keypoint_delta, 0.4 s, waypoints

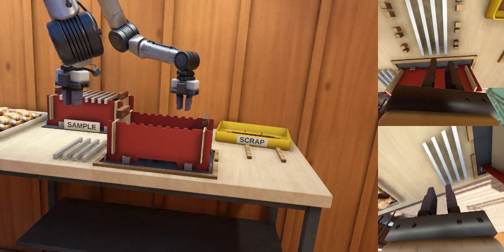R -368 210 1037, 0 100 0, 94 0 -35, 22. L -3 233 1204, 0 100 0, 93 0 -36, 22. Base. Camera 1219, 2 25 97, 100 -7 0

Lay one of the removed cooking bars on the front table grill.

R484620486499500491503500511 L431598550502500510497500489 B500500500
